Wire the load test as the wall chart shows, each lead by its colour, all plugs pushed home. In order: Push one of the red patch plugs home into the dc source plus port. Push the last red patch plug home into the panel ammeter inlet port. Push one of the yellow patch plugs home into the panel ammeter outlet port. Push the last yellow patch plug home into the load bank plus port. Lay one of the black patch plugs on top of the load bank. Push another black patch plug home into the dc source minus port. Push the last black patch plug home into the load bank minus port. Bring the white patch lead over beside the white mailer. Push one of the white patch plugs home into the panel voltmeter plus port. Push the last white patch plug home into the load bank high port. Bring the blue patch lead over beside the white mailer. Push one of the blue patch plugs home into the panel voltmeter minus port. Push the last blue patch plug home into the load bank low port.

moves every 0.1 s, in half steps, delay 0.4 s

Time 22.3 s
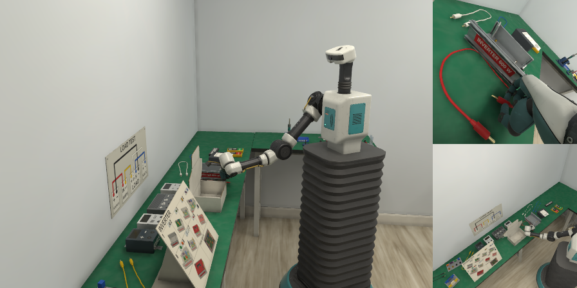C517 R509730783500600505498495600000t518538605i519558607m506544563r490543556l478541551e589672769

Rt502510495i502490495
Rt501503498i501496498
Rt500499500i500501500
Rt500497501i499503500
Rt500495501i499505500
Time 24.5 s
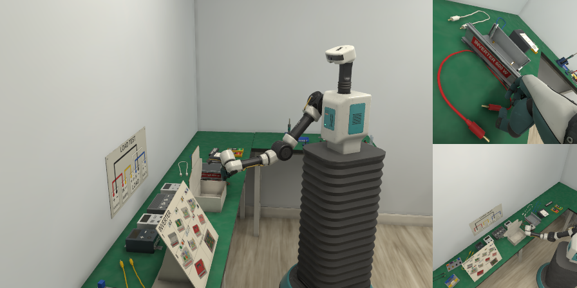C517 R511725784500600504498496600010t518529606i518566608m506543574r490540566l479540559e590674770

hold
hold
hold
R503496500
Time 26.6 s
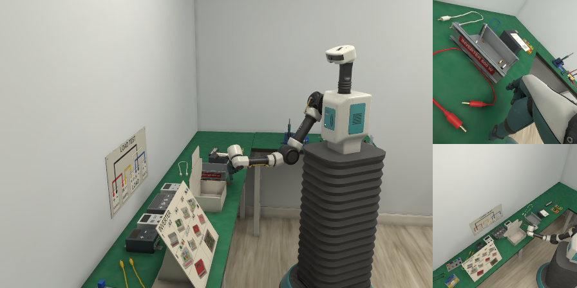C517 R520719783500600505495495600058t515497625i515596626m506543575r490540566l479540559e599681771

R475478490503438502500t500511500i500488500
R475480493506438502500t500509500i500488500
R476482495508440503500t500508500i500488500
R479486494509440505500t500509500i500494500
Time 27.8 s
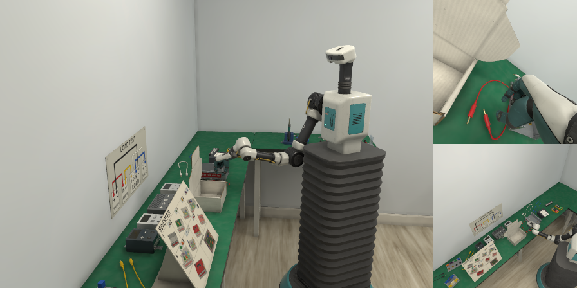C517 R504709778486598512405483527009t515529624i516563625m506543574r490540566l479540559e609687780

R495498496516442512500t500499500
R498498496516444515500
R498498496518442516500
R501500496517442518500
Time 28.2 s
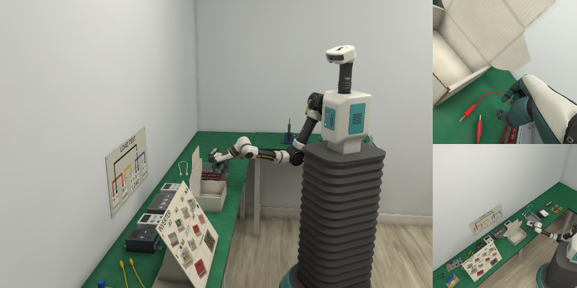C517 R501708778473595513404476485008t515531624i515563626m506544574r490540566l479539560e612689790

R504502495517444518500
R508504496518446519500
R510504497519444522500
R511504499517446523500
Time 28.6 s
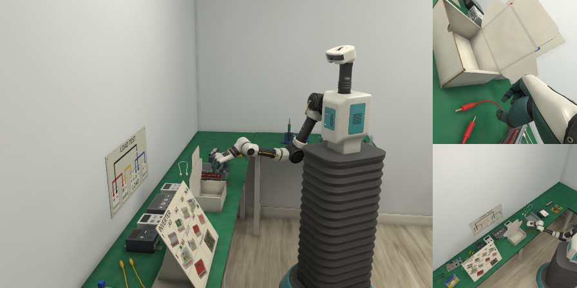C517 R500708777461591512418471450008t515530624i515563626m506544575r490540567l479539560e614688800

R513506500519446525500
R517510501519446525500
R519512505518448526500
R523516510519448527500
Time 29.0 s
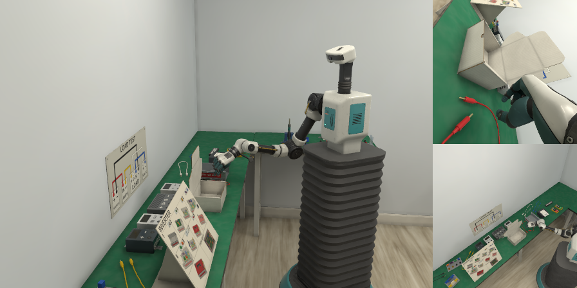C517 R500709776443582503453471417008t515530624i515563626m506544575r490540567l479539560e614686811

R527520514520450530500
R529524518518452529500
R527524518515456527500
R522520517512464524500
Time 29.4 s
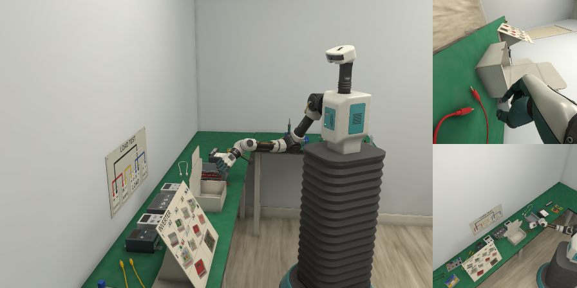C517 R503712776430571490491478403008t515530624i515563626m506544575r490540567l479539560e614681823

R516514512507476518500
R509506505504488508500
hold
hold
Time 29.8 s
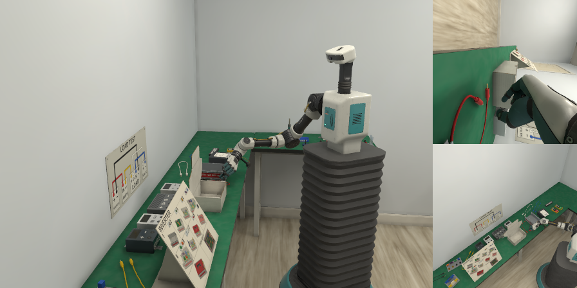C517 R508716779423558474526491404008t515530624i515563626m506544575r490540567l479539560e613675832

hold
hold
hold
R501498498
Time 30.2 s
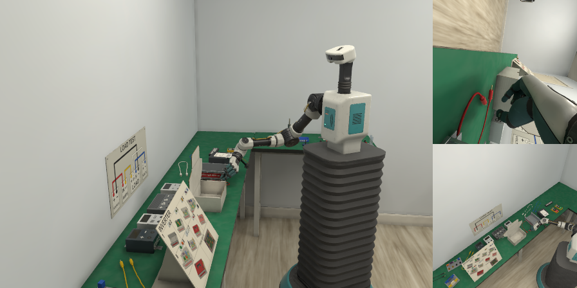C517 R509718781422555469534495406008t515530624i515563626m506544575r490540567l479539560e613674834

hold
R501498498
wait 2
R502508501500494500500
R503520502500490500500
R503522502500488500500
R503518500502488501500
R502518501502490501500
R503520500500492500500
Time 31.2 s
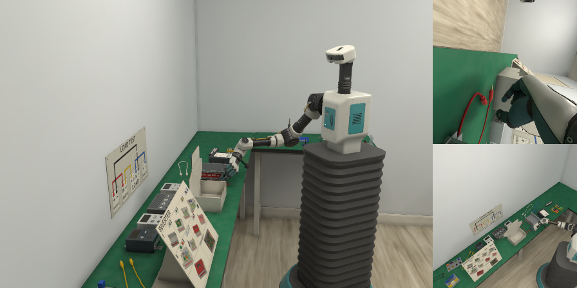C517 R509719781423555468535495406008t515530624i515563626m506544575r490540567l479539560e612674833

R503520500
R503520500500498500500
R501516498
R501512498
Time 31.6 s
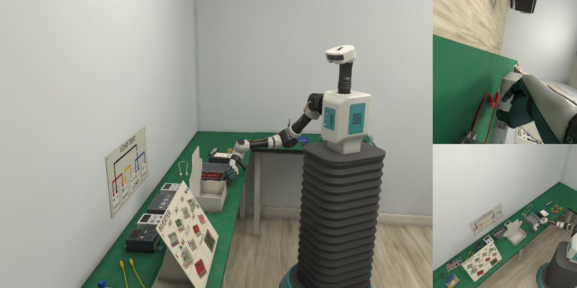C517 R509724781425554462542496410008t515530624i515563626m506544575r490540567l479539560e609674830

hold
hold
hold
hold
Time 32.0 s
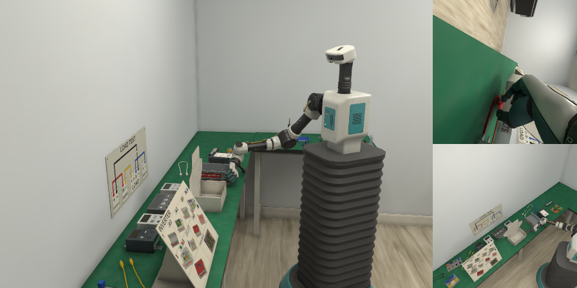C517 R510728781426554460544495411008t515530624i515563626m506544575r490540567l479539560e608675828

hold
R501500498
R501502498t502500500
hold
R501502498t503505500i501494500
Rt502504500
Rt502505500i501493499
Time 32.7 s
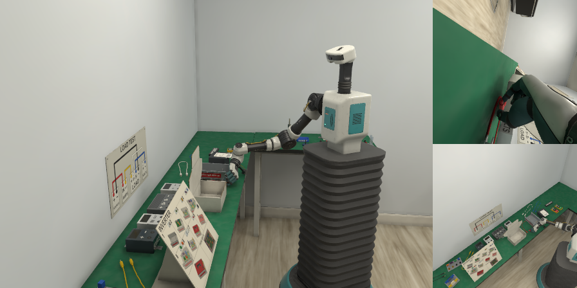C517 R510729781426554461544496411008t514530624i515563626m506544575r490540567l479539560e608676827

Rt502505500i501491499
R501504498
Rt501505500i501491499
R500504500t501503499i501493498
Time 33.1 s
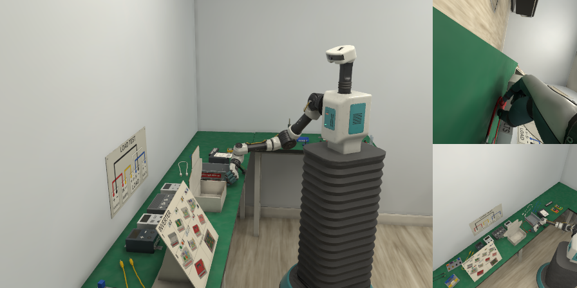C517 R510729781426554460545496411005t513533624i515562626m506544574r490540567l479539560e608676827

Rt502507497i502489496m500500498r500500498l500500498
Rt502508497i502488496m500500497r500500497l501500497
Ri502487496m500500497
Rm500500497r500500497l501500497
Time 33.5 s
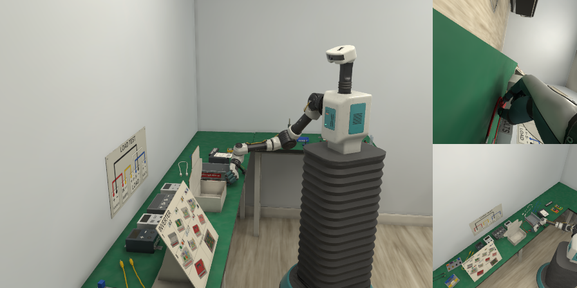C517 R510729781426554460545495411001t513535625i515559627m506544574r490540567l479539560e608676827

Rm500500497r500500497
Rm500500497r500500497l500500498
Rm500500497r500500497l500500498
hold
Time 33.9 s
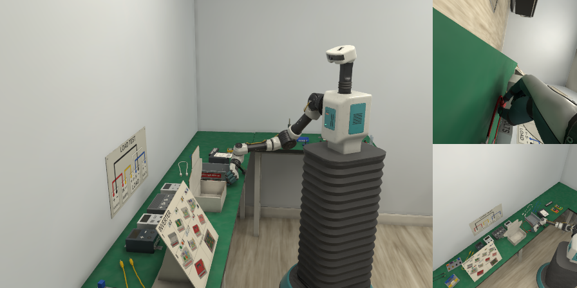C517 R510729781426554460545495411000t514536624i515559627m506544571r490540564l479539557e607676827

Rm500500497r500501498l500501498
R500496500500500500500t502511497i503483494
R500492500t502516495i504478492m500501498r499501498
R500488500503500500500t502517494m500501498l500501499
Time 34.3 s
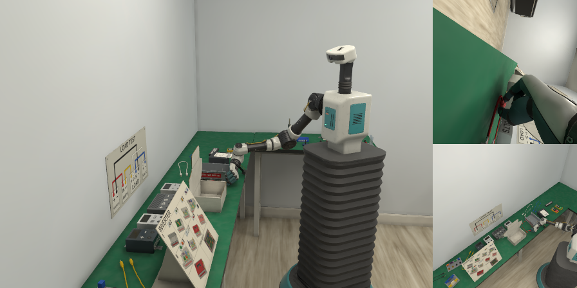C517 R510729781426554460545495411000t514536624i515559627m506544568r491540560l479539554e607676827

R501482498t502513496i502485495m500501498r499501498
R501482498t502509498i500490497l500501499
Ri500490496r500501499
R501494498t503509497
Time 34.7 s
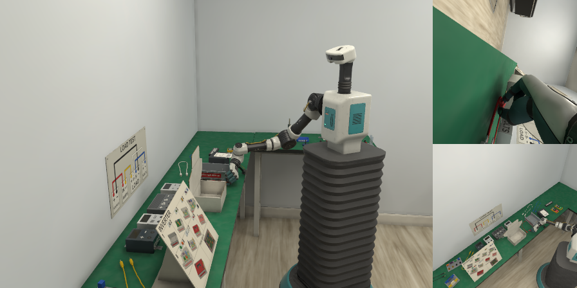C517 R510729781426554460545495411000t514536624i517556627m506545565r490541558l479540553e608675827

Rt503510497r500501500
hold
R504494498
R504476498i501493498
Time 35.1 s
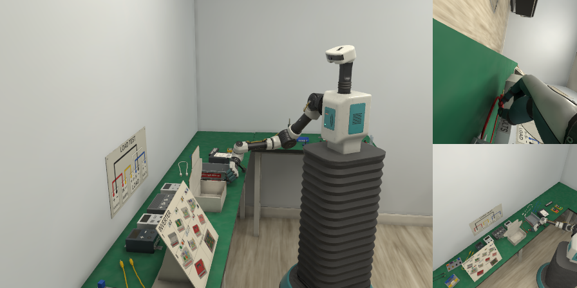C517 R510727781426555461545496411001t514535625i517556626m506545563r490542557l478542551e608675828

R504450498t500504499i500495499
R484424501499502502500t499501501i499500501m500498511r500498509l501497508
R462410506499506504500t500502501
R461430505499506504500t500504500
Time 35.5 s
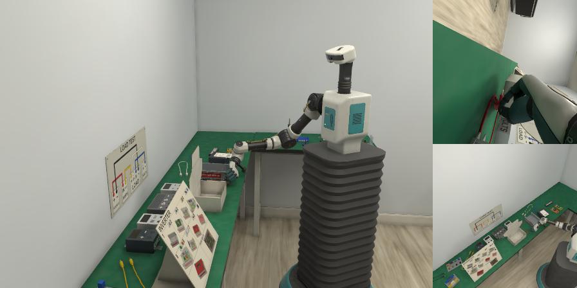C517 R510726781426555460545496411000t516540623i517551624m506545563r490543557l478542551e608675829

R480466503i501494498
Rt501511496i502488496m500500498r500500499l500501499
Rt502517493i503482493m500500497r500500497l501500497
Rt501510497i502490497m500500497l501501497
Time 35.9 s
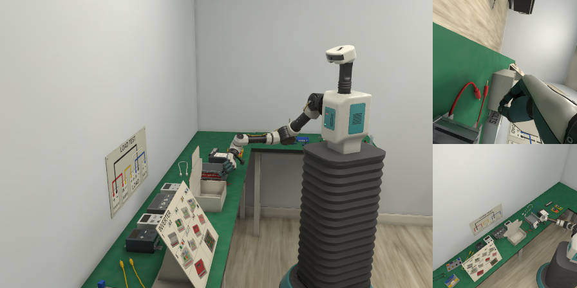C517 R505711782424553462542496410000t515539625i516552626m507543573r490541565l479539559e607671834

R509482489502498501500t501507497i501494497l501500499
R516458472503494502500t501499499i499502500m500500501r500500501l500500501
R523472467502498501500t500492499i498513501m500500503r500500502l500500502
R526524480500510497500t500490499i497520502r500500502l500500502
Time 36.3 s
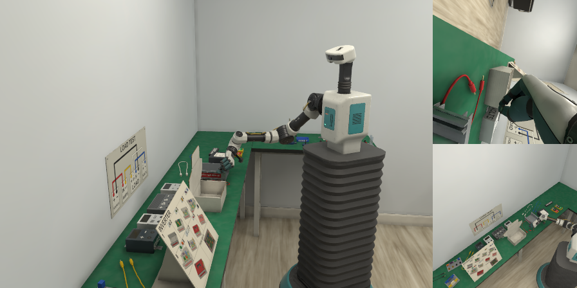C517 R503709783424553463542496409000t515541624i517550625m507543572r490541564l479539558e606670834

R524562498496518495500t500492500i498513500r500500502l500500502
R515566514498516496500
R507546518501512498500
R503522510
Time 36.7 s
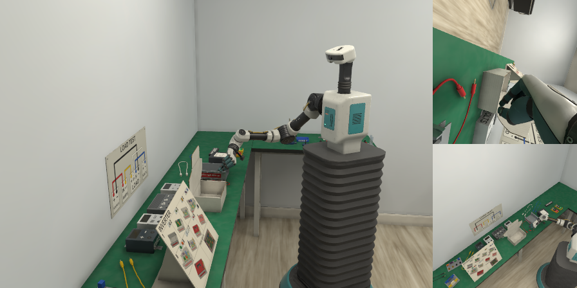C517 R507706778424553462543497410000t515535624i517555626m507543573r490541564l479539558e607669835

hold
Rt500501500
hold
hold
